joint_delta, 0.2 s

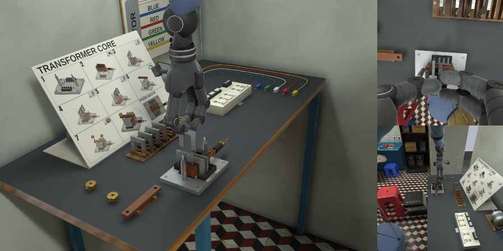R joints -15 129 -4 129 -50 16 -74, 518 -522 945, 0 1 -100, -84 -55 -1, 0, tips 0 -11 159, 15 10 160, -15 10 161. Torso joints 621. Camera 834 261 1390, -34 -82 -46, -92 40 -5

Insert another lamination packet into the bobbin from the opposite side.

R493498501500502495500500t500506497i500495498m500495498
